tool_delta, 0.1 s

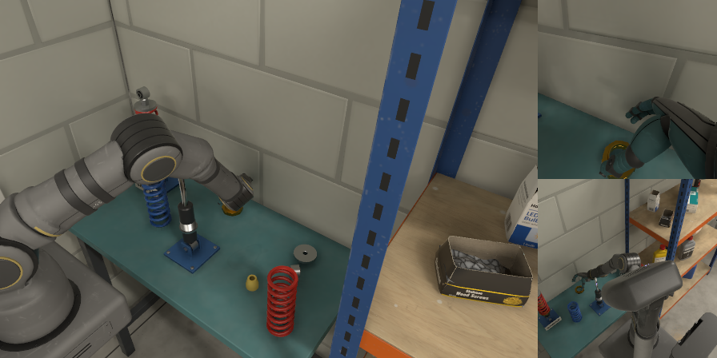R -93 724 859, -44 81 39, 59 -8 81, 72, tips 13 -3 104, 18 82 105, 3 82 105. Base. Camera 785, 1 62 79, 100 -1 0

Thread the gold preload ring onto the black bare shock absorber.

R498500502500500500499t500500499i500500500m500500500 B500500500
